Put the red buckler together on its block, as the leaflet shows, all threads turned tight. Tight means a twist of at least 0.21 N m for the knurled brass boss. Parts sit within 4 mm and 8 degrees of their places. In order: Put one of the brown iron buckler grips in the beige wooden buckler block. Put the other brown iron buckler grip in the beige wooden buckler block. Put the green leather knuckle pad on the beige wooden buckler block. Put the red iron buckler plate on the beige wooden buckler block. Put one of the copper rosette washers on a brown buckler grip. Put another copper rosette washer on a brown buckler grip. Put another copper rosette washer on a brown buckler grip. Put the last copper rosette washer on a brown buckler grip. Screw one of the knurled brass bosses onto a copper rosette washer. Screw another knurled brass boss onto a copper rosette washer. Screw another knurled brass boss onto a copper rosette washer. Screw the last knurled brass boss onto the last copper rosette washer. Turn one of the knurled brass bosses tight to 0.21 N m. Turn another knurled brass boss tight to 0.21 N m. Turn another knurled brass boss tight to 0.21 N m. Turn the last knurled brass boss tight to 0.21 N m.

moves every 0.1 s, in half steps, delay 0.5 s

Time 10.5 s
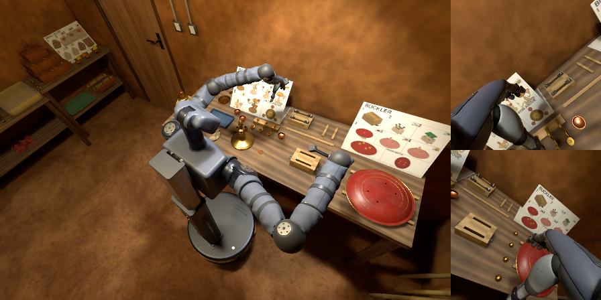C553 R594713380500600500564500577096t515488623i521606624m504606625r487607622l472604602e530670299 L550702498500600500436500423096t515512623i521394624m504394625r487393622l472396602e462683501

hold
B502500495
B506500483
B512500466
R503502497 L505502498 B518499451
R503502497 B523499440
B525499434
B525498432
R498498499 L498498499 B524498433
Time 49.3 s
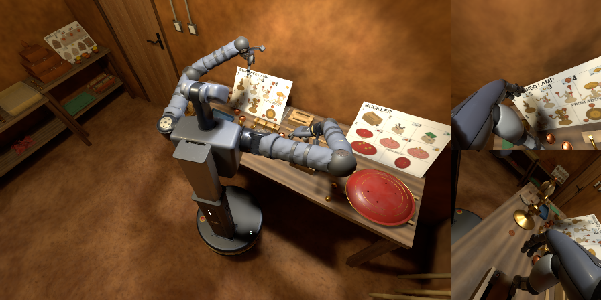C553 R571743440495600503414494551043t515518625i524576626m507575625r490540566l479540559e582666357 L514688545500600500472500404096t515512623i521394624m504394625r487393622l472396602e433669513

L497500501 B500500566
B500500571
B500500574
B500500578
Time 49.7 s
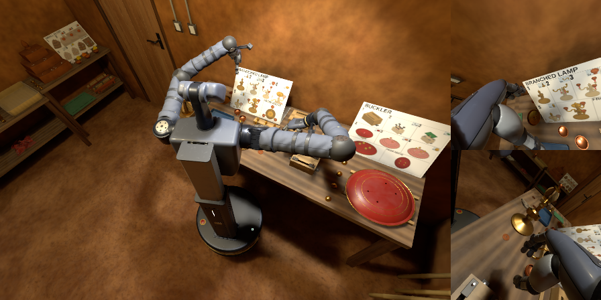C553 R565743455494600502408494539043t515518625i524576626m507575625r490540566l479540559e587666372 L494688551500600500485500401096t515512623i521394624m504394625r487393622l472396602e420669509

L498500499 B500500580
B500500582
R498498499 B500500584
B500500585
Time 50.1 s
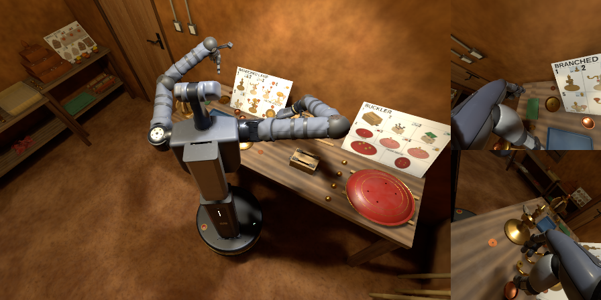C553 R553743475494600501402494520043t515518625i524576626m507575625r490540566l479540559e590666398 L463688556500600500506500400096t515512623i521394624m504394625r487393622l472396602e399669499

R498500499 B500500584
B500500582
B500500580
B500500578
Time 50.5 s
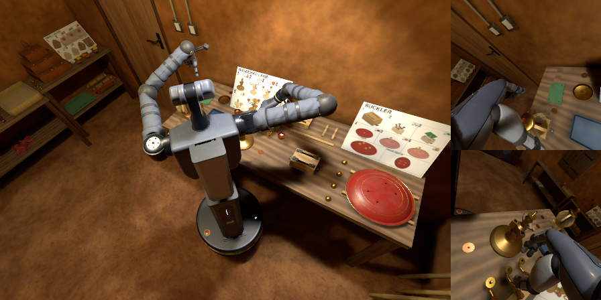C553 R532743496494600500400494496043t515518625i524576626m507575625r490540566l479540559e588666430 L426688552500600500529500404096t515512623i521394624m504394625r487393622l472396602e378669482

B500500575
B500500571
B500500566
B500500561
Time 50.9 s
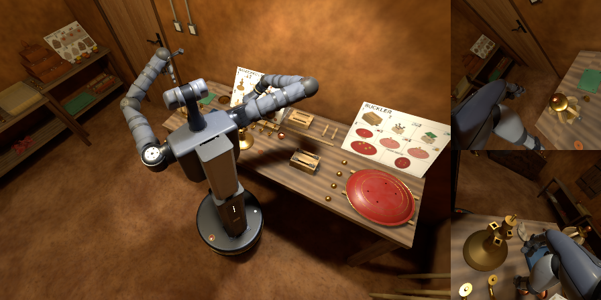C553 R507743511494600498404494471043t515518625i524576626m507575625r490540566l479540559e577666461 L390688539500600500552500415096t515512623i521394624m504394625r487393622l472396602e361669460

B500500555
L502498501 B500500548
R503500499 B500500542
B500500535
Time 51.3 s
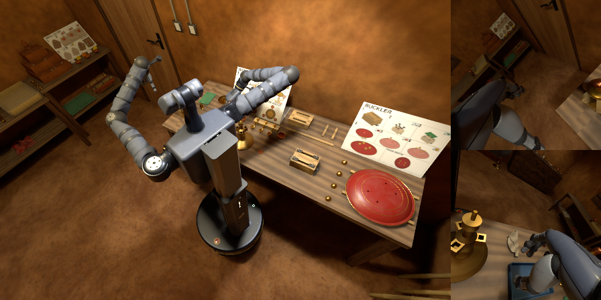C553 R481743519495600497413494451043t515518625i524576626m507575625r490540566l479540559e561666486 L362688521500600500570500428096t515512623i521394624m504394625r487393622l472396602e350669436

L502500501 B500500528
B500500520
R502498501 L502500501 B500500512
L504500502
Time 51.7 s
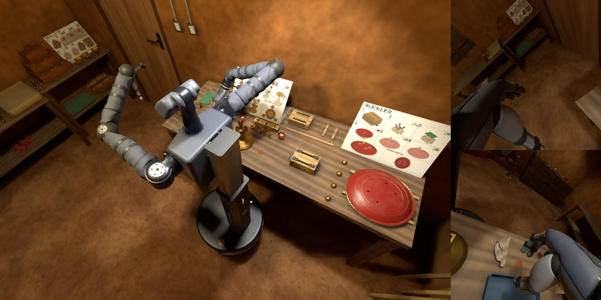C553 R463743521495600496422494437043t515518625i524576626m507575625r490540566l479540559e545666502 L344688504500600500580500440096t515512623i521394624m504394625r487393622l472396602e346669418

R502500501
hold
hold
hold
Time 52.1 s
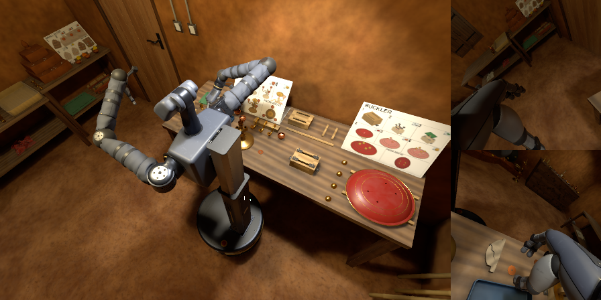C553 R454743521496600496427494432043t515518625i524576626m507575625r490540566l479540559e536666510 L337688495500600500585500447096t515512623i521394624m504394625r487393622l472396602e346669408

R493500521500508500500t500496500i500504500m500505500
R485500546500516500500t500488500i500513500m500513500
R479500565500522500500t500480500i500520500m500521500
R475500579501528498500t500475498i499521500m500525500
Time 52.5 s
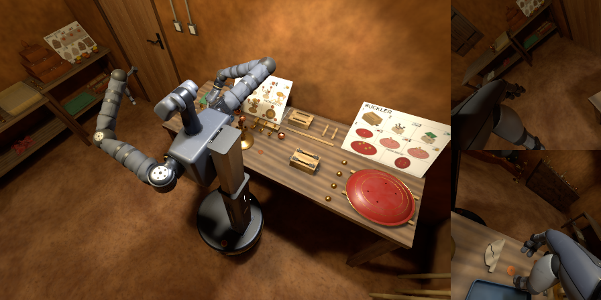C553 R454743521496600496428494431043t515518625i524576626m507575625r490540566l479540559e535666510 L337688495500600500585500447096t515512623i521394624m504394625r487393622l472396602e346669407

R472500590501532498500t500481498i499515499m500518500
R469500596501534498500i500509499
R469500596501534498500i500505498
R468500598501534498500i500503499
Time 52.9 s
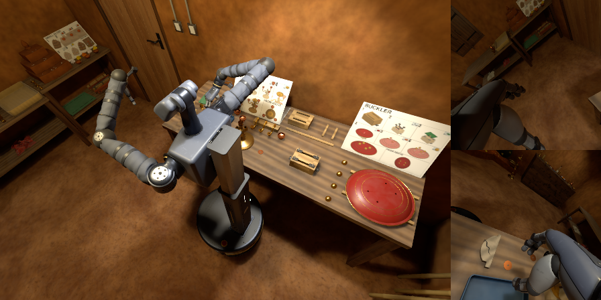C553 R452743528495600496422494437058t515510625i524584626m507584626r490540566l479540559e534667512 L337687495500600500585500447096t515512623i521394624m504394625r487393622l472396602e346669407

R468500598503536499500
R470500599503536499500
R470498599503536499500
R468502598501536498500
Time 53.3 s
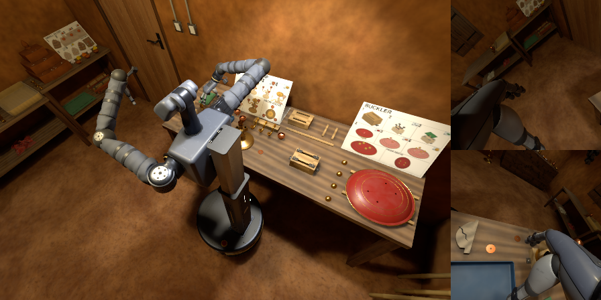C553 R445743548496600497410495458096t515488623i524604625m507605626r490540566l479540559e530672518 L337688495500600500585500447096t515512623i521394624m504394625r487393622l472396602e346669407

R469518591501536498500
R473536582503536499500
R478558571503536497500
R481574561503534497500
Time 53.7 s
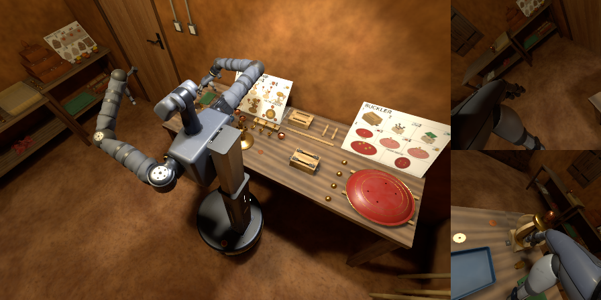C553 R439743569496600498402496483096t515488623i523606624m507606626r490540566l479540559e523679526 L337688495500600500585500447096t515512623i521394624m504394625r487393622l472396602e346669407

R481584555503534499500
R482584553503534499500
R485576548503530497500
R488566541503526497500
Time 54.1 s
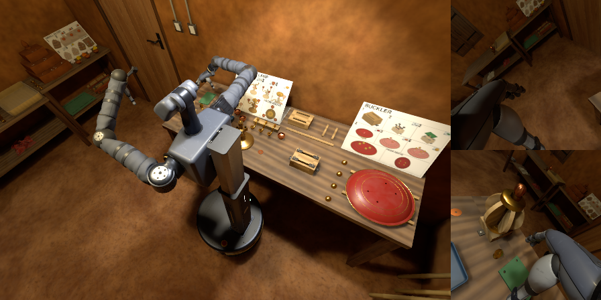C553 R433748588497600498401497510096t515488623i523606624m507606626r490540566l479540559e513689532 L337688495500600500585500447096t515512623i521394624m504394625r487393622l472396602e346669407

R490552531503522499500
R492538523503516499500
R497520512
R498506504
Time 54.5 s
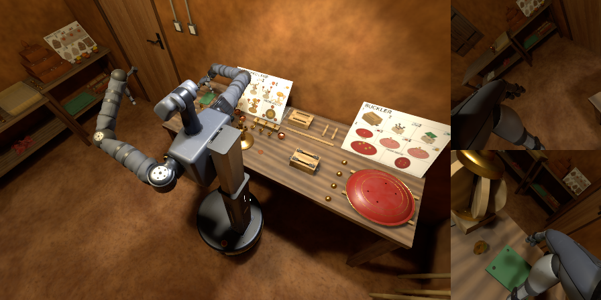C553 R429766600498600499406498534096t515488623i523606624m507606626r490540566l479540559e504699536 L337688495500600500585500447096t515512623i521394624m504394625r487393622l472396602e346669407

R500500500500500500500
hold
hold
hold
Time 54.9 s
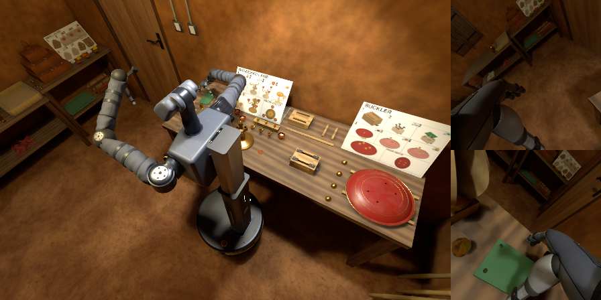C553 R427776607499600500412499547096t515488623i523606624m507606626r490540566l479540559e497706537 L337688495500600500585500447096t515512623i521394624m504394625r487393622l472396602e346669407

hold
R503510499
R503522499500502500500
R502532501
R502536501
R501534498
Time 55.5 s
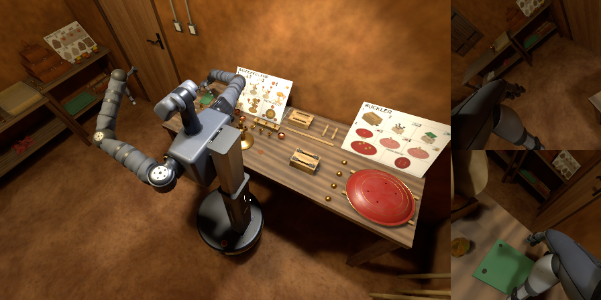C553 R427776607499600500412499547096t515488623i523606624m507606626r490540566l479540559e496706537 L337688495500600500585500447096t515512623i521394624m504394625r487393622l472396602e346669407

R500530500
R500524500
R500518500
R500510500
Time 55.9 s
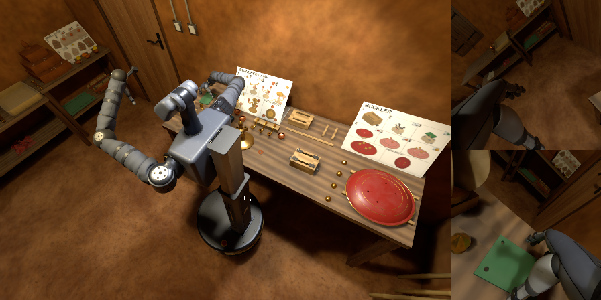C553 R427781607499600500412499548096t515488623i523606624m507606626r490540566l479540559e495708537 L337688495500600500585500447096t515512623i521394624m504394625r487393622l472396602e346669407

Rm499501500
Rm499501500
Rt500504501i500492501m499496500
R501508498499500497500i500491501m499495500
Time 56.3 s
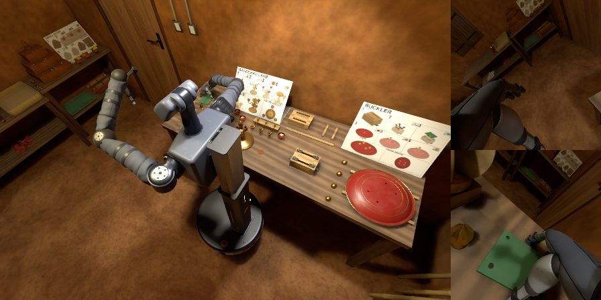C553 R427787607498600500412498548096t515488623i523606624m507606626r490540566l479540559e493712537 L337688495500600500585500447096t515512623i521394624m504394625r487393622l472396602e346669407

Ri500492501m499494500
Rt500509501i500499500
Rm500493501
Rt500504501m500493501
Rm500493501
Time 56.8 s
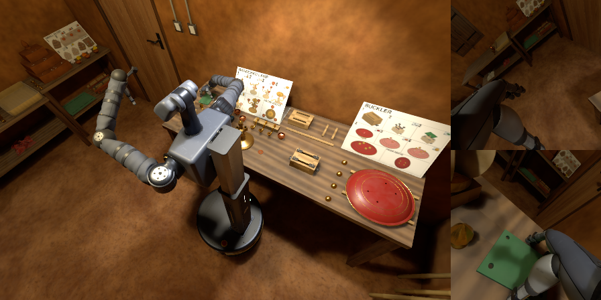C553 R427787607498600501412497548096t515488623i523604625m507606625r490540566l479540559e493713536 L337687495500600500585500447096t515512623i521394624m504394625r487393622l472396602e346669407

hold
Rm500493501
hold
hold
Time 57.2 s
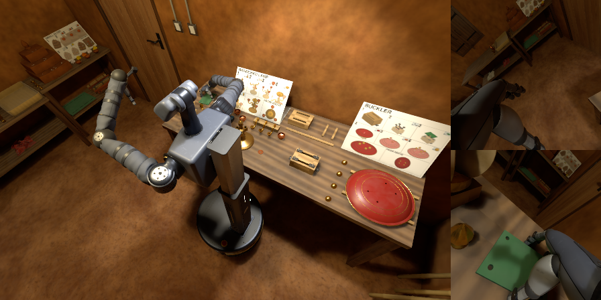C553 R427788607498600501412498548094t515491623i523599625m506603624r490540566l479540559e493712536 L337687495500600500585500447096t515512623i521394624m504394625r487393622l472396602e346669407

R503508499t500506502i500496501m500498501
Rt500511502i500494501m500495501r500500498l500500499
Rt500517503i500491502m500492501r500500497l500500497
Rt500517502i500491501m500491500
Ri499490501r500500497
Rr500500497l501501498
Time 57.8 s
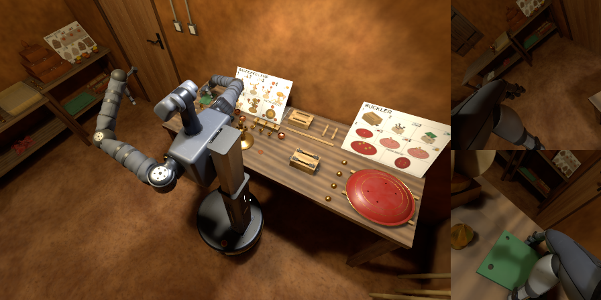C553 R427787607498600501413498548093t515491624i523599625m506600625r490540566l479540559e493712536 L337687495500600500585500447096t515512623i521394624m504394625r487393622l472396602e346669407

Rl501501498
Rr500500497l500501498
R501506498
R501502498r499500497l500500498
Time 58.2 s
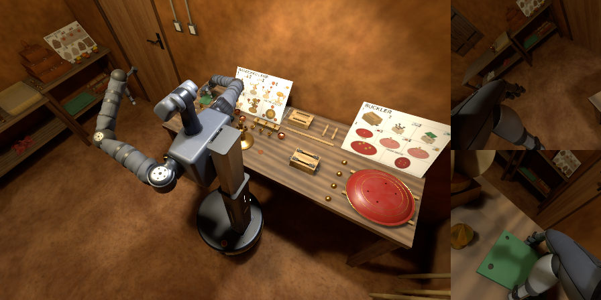C553 R427787607498600501413498548090t515494624i524598625m507599625r491540563l479540557e493712536 L337687495500600500585500447096t515512623i521394624m504394625r487393622l472396602e346669407

R501494498
R501484498r500501498l500501498
R500470500
R501456498
R503444495t501516503r499501499l500500499
R504428491
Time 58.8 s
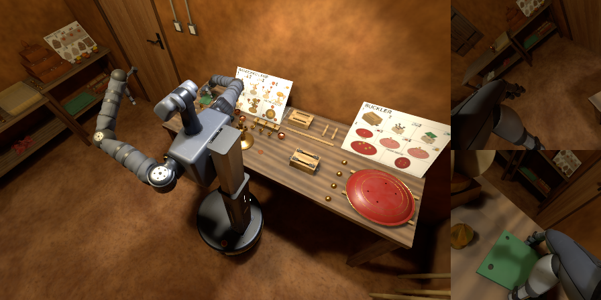C553 R427787607499600501412498548089t515494624i524598625m507599625r490540559l479541554e493712537 L337688495500600500585500447096t515512623i521394624m504394625r487393622l472396602e346669407

R505416485
R507406479
R509398476
R509394476
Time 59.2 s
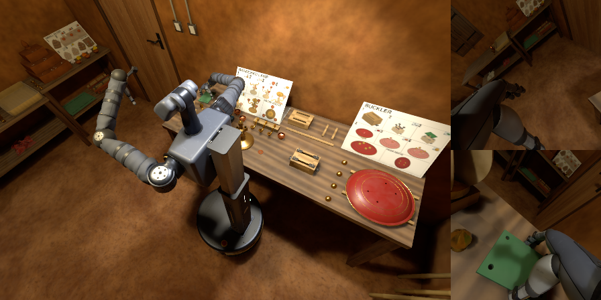C553 R427782607499600501412499548089t515494624i524598625m507598625r490541557l478542552e495709537 L337688495500600500585500447096t515512623i521394624m504394625r487393622l472396602e346669407

R509396476
R508398477
R509398476498500499500
R509398476
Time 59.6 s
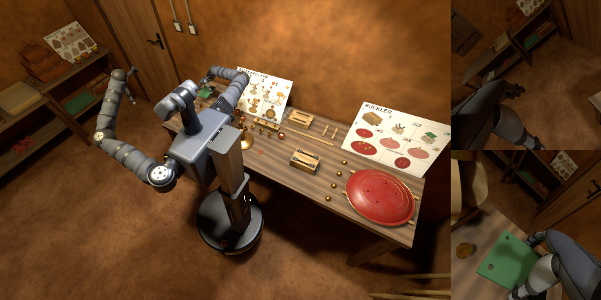C553 R429765604499600501412499548089t515493625i524598625m507598625r490542556l478542551e503700536 L337688495500600500585500447096t515512623i521394624m504394625r487393622l472396602e346669407

R510398474
R512402468
R516412457
R526440435e546472473
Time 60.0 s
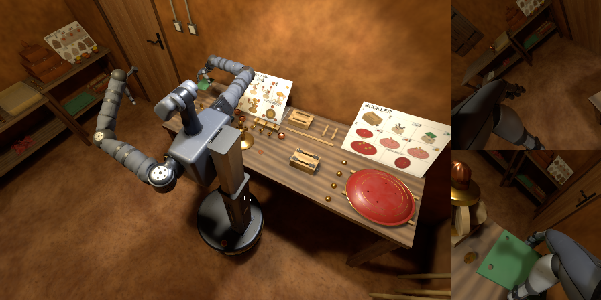C553 R431742599499600501412499548089t515493625i524598625m507598625r490542556l478542551e510691534 L337688495500600500585500447096t515512623i521394624m504394625r487393622l472396602e346669407

R534470412
R539490401
R540498399
R536500402
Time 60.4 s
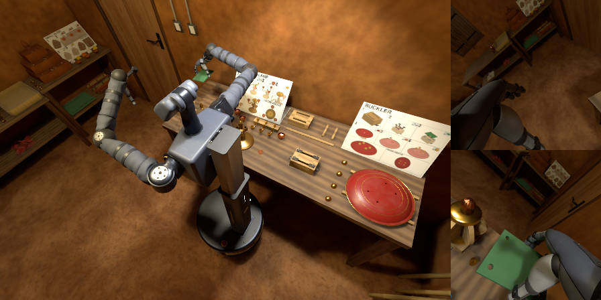C553 R433721593499600501413499548089t515493625i524598625m507598625r490542556l478542551e514686532 L337688495500600500585500447096t515512623i521394624m504394625r487393622l472396602e346669407

R535500406
R533502414
R529502423e537490444
R523500440496500498500
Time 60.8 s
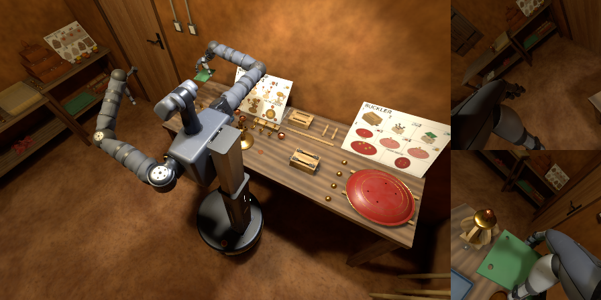C553 R440712576500600501413499548089t515493625i524598625m507598625r490542556l478542551e527678522 L337688495500600500585500447096t515512623i521394624m504394625r487393622l472396602e346669407

R517500457
R508500477
hold
hold
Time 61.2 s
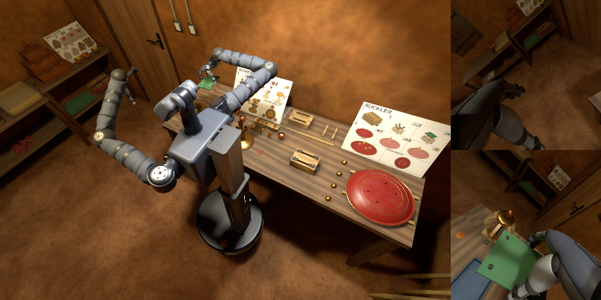C553 R447712556500600501413499548089t515493625i524598625m507598625r490542556l478542551e539671507 L337688495500600500585500447096t515512623i521394624m504394625r487393622l472396602e346669407

hold
hold
B495500492
B486500478
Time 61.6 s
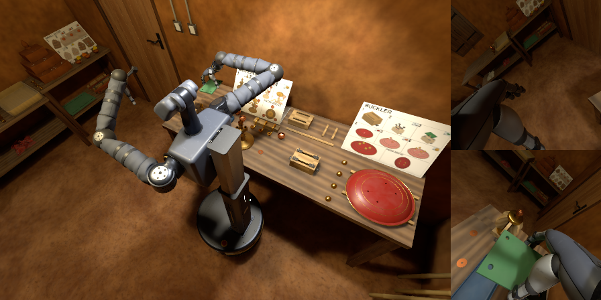C553 R451712546500600500413500549089t515493625i524598625m507598625r490542556l478542551e544670500 L337688495500600500585500447096t515512623i521394624m504394625r487393622l472396602e346669407

R505498498 L507498499 B476501462
R512498497 B468501448
R513498495 L513494500 B462502438
R506498496 B458503432
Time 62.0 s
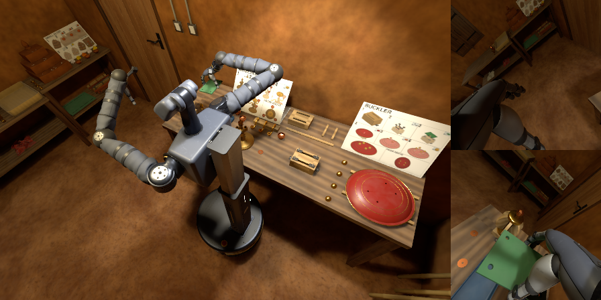C553 R451712546500600500413500548089t515493625i524598625m507598625r490542556l478542551e544670500 L337688495500600500585500447096t515512623i521394624m504394625r487393622l472396602e346669407

B456503429
B456503431
B458503435
B464502443
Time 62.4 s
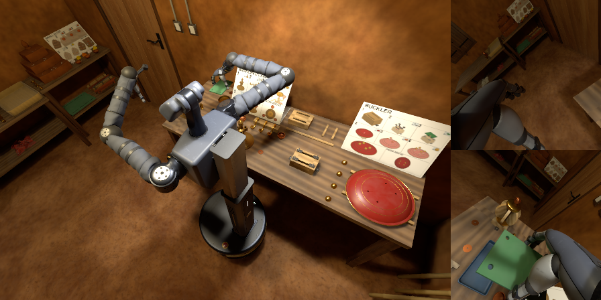C553 R473713541501600500418501557089t515493625i524598625m507598625r490542556l478542551e561670485 L354688502500600500579500439096t515512623i521394624m504394625r487393622l472396602e355669413

B471501455
L493502501 B480501469
R491500505 L490504502 B489500483
R491500505 B497500494
